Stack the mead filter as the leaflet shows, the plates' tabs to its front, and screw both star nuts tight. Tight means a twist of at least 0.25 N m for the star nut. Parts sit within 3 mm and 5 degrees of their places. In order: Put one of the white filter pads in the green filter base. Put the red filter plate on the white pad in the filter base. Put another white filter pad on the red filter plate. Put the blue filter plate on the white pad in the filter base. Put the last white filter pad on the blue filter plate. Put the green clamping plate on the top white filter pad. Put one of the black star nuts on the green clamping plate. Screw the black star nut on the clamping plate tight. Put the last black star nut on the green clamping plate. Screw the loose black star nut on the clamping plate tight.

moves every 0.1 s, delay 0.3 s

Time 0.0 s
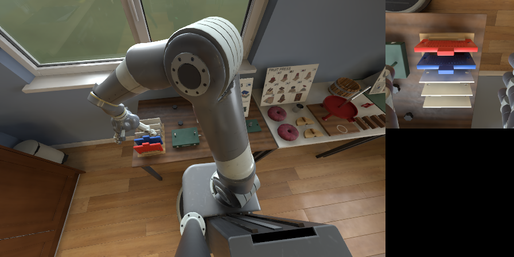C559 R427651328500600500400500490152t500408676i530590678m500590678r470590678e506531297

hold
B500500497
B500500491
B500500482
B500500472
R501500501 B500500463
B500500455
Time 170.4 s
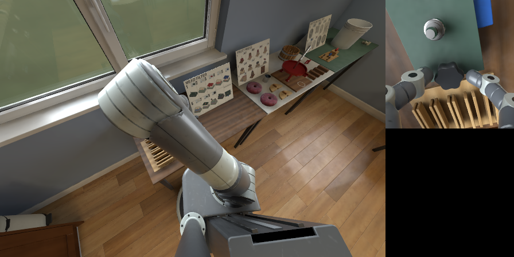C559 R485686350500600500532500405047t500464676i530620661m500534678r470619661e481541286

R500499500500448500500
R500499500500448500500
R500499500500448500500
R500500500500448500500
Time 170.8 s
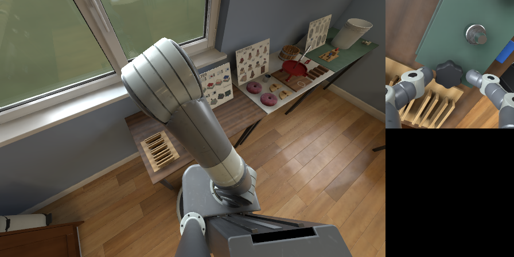C559 R485685350500600500591500458047t500464676i530624657m500534678r470625657e490537291

R500500500499448500500
R501500500499448500500
R501500501500448500500
R501500501500448501500m500503500
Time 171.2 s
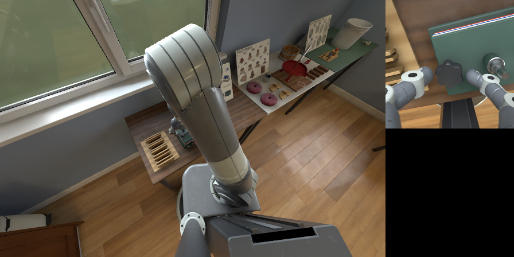C559 R485685350500600500593500537047t500464676i530624657m500534678r470625657e498534296

R500499500499448501500m500501500
R500499500500448500500
R500500500500448500500
R500500499500448500500
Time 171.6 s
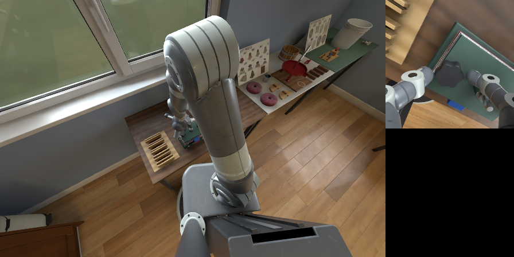C559 R485685350500600500536500593047t500464676i530624657m500534678r470625657e505533300

R500500500500448500500
R500500500500448500500
R500500500499448500500
R501500500499448500500
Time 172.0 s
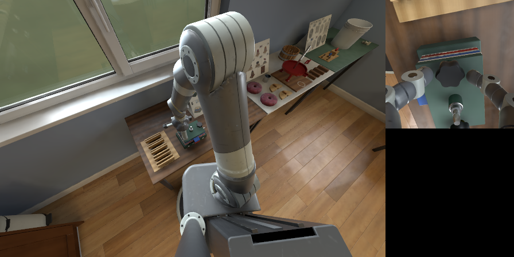C559 R485685350500600500456500590047t500464676i530624657m500535678r470625657e511532304

R501500501500449500500
R500500500500448500500
R500500500500448500500
R500500500500448500500
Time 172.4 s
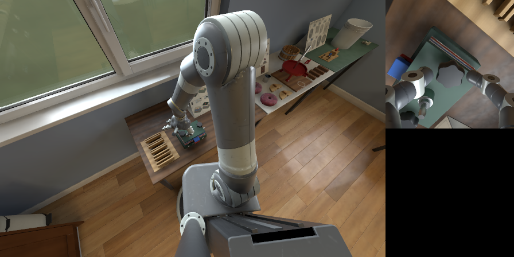C559 R485685350500600500405500530047t500464676i530624657m500535678r470625657e517533308

R500500500500448500500
R500500500500448500500
R500500500500448500500e510503507
R500501500500448500500
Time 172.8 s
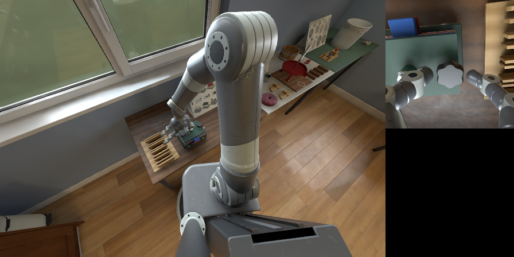C559 R485685350500600500413500450047t500464676i530624657m500535678r470625657e523533311

R500502500500448500500
R501502500500448500500
R501501500500451500500
R500501500500455500500
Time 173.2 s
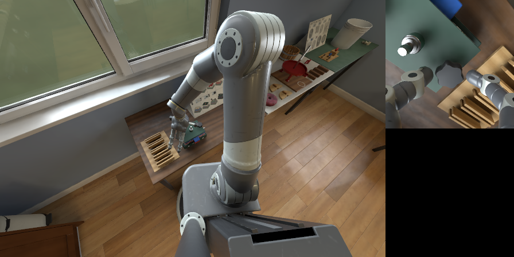C559 R485685350500600500477500403047t500464676i530624657m500535678r470625657e528534315

R499501500500467500500
R500501500500486500500
hold
hold
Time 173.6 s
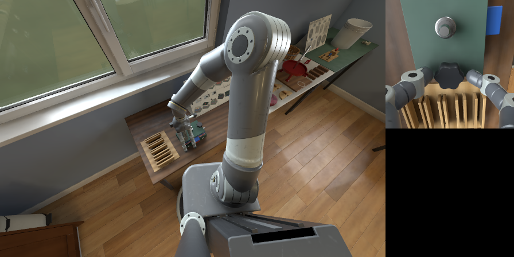C559 R485686350500600500548500412047t500464676i530624657m500535678r470625657e534537319

hold
Rt500508500m500492500
Rt500511500m500489500
Rt500507500m500493500
Rt500505499i500498502m500493498r500499501
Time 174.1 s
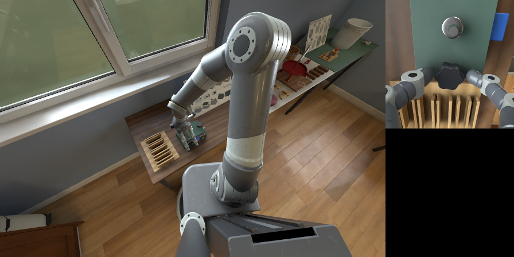C559 R485686350500600500553500415047t500464676i530624657m500535678r470625657e535537320

Rt500514495i500493506m500477491r500496504
Rt500524490m500464483r500492507
R500500500500510500500t500526490i500492506m500463483r500491507
R500499500500527500500t500528489i500492506m500460482r500492507
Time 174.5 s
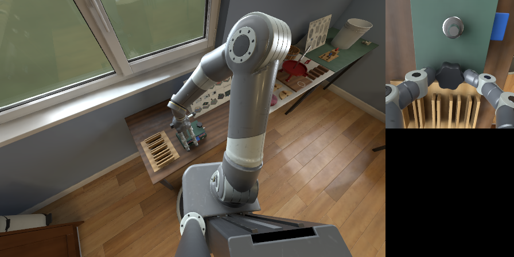C559 R485686350500600500553500415038t500468676i530624657m500529678r470625657e535537320

R500499500500541500500i500492506r500492506
R500499500500549500500i500492505r500492505
R500499500500552500500i500492505r500492505
R500499500500553500500i500492505r500493504
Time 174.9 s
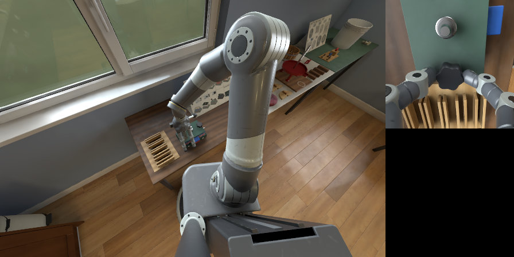C559 R485686350500600500536500407034t500470675i530615664m500528677r470615665e533537319

R500499500500553500500i500492505r500492504
R500499500500553500500i500492505r500493504
R500499500500553500500i500494503r500493504
R500499500500553500500i500497501r500494503e484497489
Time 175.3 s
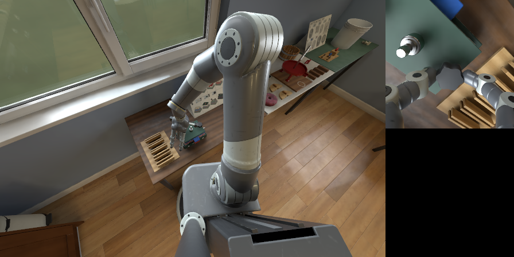C559 R485686350500600500459500409034t500470675i530606671m500528677r470606671e527535316

R500499500500553500500
R500499500500552500500i500498501r500498501
R501499500500552500500i500497501r500498501
R501499500500552500500
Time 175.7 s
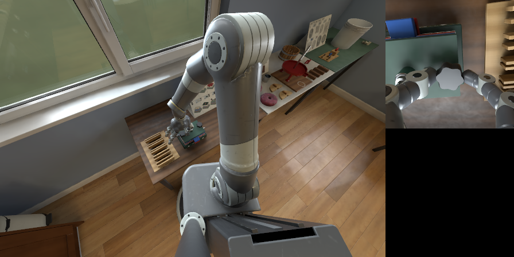C559 R485686350500600500405500469034t500470675i530598675m500528677r470598675e521534311

R501499500500553500500
R501499500500553500500
R501499500500552499500
R501499500500552499500
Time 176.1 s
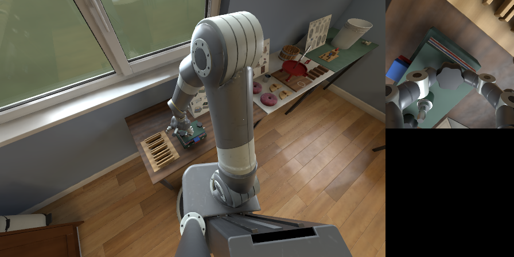C559 R485686350500600500413500549034t500470675i530595676m500528677r470595676e515533308

R501499500500553500500
R501499500500553500500
R501499500500553500500
R502499500500553500500
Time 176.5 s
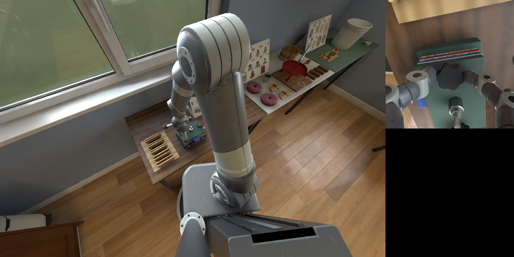C559 R485686350500600500476500597034t500470675i530595676m500528677r470595677e509533304

R502499500500552500500
R501499500500552500500
R501499499500553500500
R502499499500553500500
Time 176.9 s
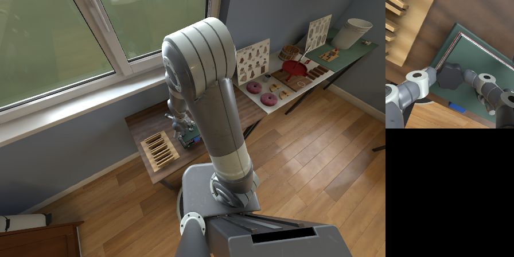C559 R485686350500600500556500583034t500470675i530595676m500528677r470595677e503534301

R501499499500552500500
R501499499500552500500e479506487
R501499499500553500500
R501499499500553500500
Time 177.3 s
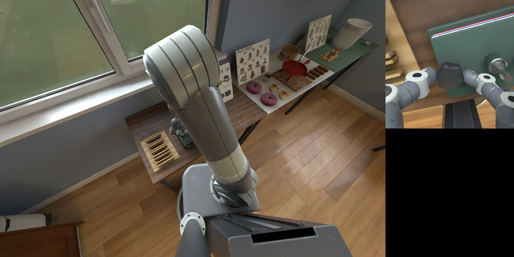C559 R485686350500600500599500515034t500470675i530595676m500528677r470595677e497535296

R501499499500553500500
R501499499500553500500
R501499499500551500500
R501499499500547500500
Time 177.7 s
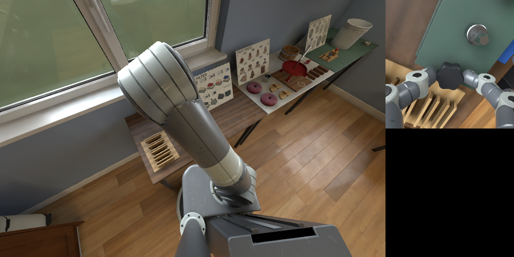C559 R485687350500600500579500438034t500470675i530595676m500528677r470595677e487538291

R497499499500534500500
R497500499500516500500
hold
hold
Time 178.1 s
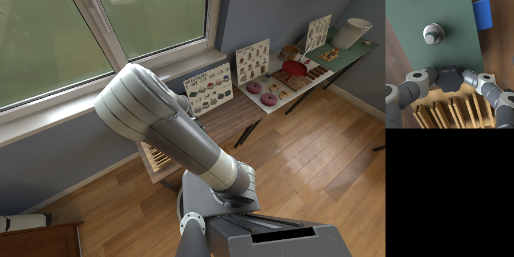C559 R485687350500600500514500401034t500471675i530595676m500528677r470595677e478544285

Rt500520493m500469488
Rt500507498m500489497
Rt500499500m500501500
Rt500498500m500502500
